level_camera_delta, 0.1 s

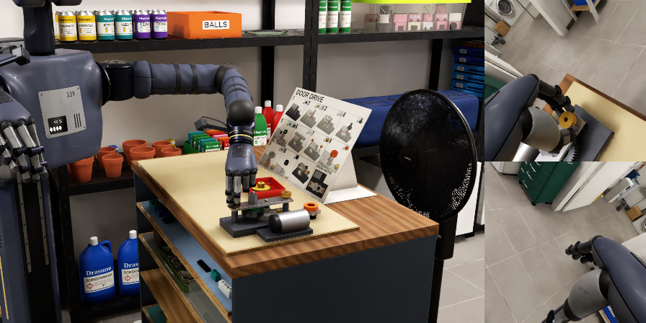R -373 284 910, 0 100 0, 82 0 -58, 96, tips 15 -12 123, 21 106 124, 4 106 125, -13 107 122, -28 104 102. L -18 496 1314, 1 100 0, 2 0 100, 18, tips 15 -30 124, 24 -63 125, 6 -64 125, -10 -41 58, -22 -41 52. Base. Camera 590, 0 29 96, 100 0 0

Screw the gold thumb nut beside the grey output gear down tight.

R500500500 L500500500500540500485t500488497i499506498m500506498r500499499l500500500 B500500500
